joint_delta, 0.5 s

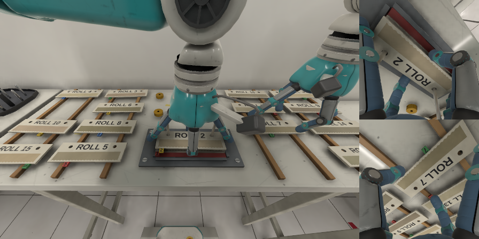R joints 87 65 -105 122 -97 60 -107, 369 -258 47, -1 0 -100, 100 1 -1, 56, tips 0 -35 123, 93 0 111, 0 35 123, -93 0 111. L joints 74 15 -81 101 -108 85 -81, 318 -22 28, 0 0 -100, -100 2 0, 42, tips 0 27 123, 84 0 118, 0 -28 123, -84 0 118. Torso joints 485. Base. Head 0 43. Camera 159 0 234, 73 0 -68, 0 -100 0

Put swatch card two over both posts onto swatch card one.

R500500500500500500500501t500500500i504500496m500499500r496500496 L506503505506507504503504t500502500i501500500m500498500r500500499 B500500500 E500500
